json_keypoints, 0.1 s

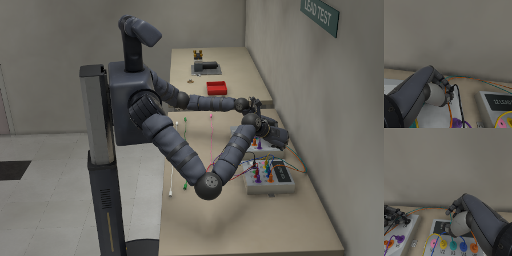R 597 -143 171, 23 59 -78, 93 -36 0, 11, tips 15 29 124, 15 65 125, 6 44 74, -10 40 66, -21 39 60. L 661 58 78, 4 -75 -65, -100 -9 4, 1, tips 14 -35 124, 16 -58 125, 6 -44 67, -10 -42 59, -21 -40 54. Base. Camera -33 -1651 1008, 16 89 -43, 98 -19 -2
{"right": {"points": [569.8, -212.9, 264.9, 582.7, -137.1, 171.5, 611.2, -148.2, 171.4], "thumb": [14.9, 28.7, 124.2], "index": [15.4, 65.0, 125.1], "middle": [6.5, 43.5, 74.0], "ring": [-9.8, 39.9, 65.8], "little": [-21.0, 39.3, 59.7]}, "left": {"points": [656.4, 148.6, 156.8, 650.3, 57.1, 78.7, 671.5, 58.9, 77.8], "thumb": [13.7, -34.7, 124.4], "index": [15.8, -57.7, 125.3], "middle": [6.5, -44.3, 67.2], "ring": [-10.2, -41.7, 59.5], "little": [-21.4, -40.3, 54.1]}, "base": [0.0, 0.0, 0.000]}

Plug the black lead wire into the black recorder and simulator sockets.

{"right": {"points": [569.7, -213.2, 264.5, 582.6, -137.4, 171.1, 611.1, -148.4, 171.0], "thumb": [14.6, 28.9, 124.2], "index": [14.6, 64.8, 125.1], "middle": [6.4, 43.6, 74.2], "ring": [-9.8, 39.8, 65.7], "little": [-20.7, 39.3, 59.8]}, "left": {"points": [656.3, 148.7, 153.3, 650.8, 57.2, 75.2, 670.7, 58.9, 74.4], "thumb": [15.1, -40.9, 122.7], "index": [16.3, -52.1, 123.5], "middle": [6.5, -44.2, 67.2], "ring": [-10.3, -41.7, 59.4], "little": [-21.6, -40.2, 54.3]}}
